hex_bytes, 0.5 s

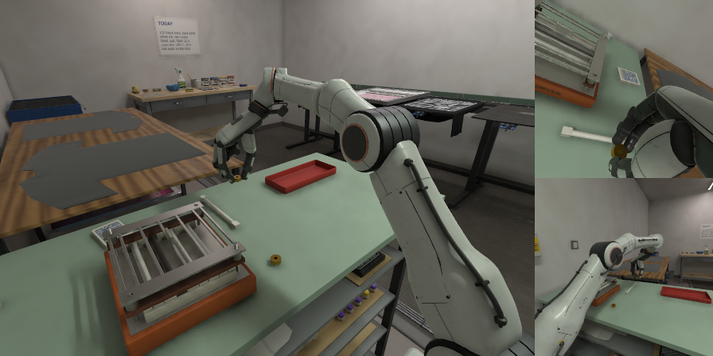R -99 343 765, 1 100 1, -96 1 -27, 17, tips 22 47 177, 33 85 178, 9 85 178, -14 61 79, -31 60 72. Base. Camera 468, -1 42 91, 100 2 0

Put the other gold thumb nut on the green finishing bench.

7286B2B7980F8037FFFD2800800800800800800800800800800800800800800800800800800
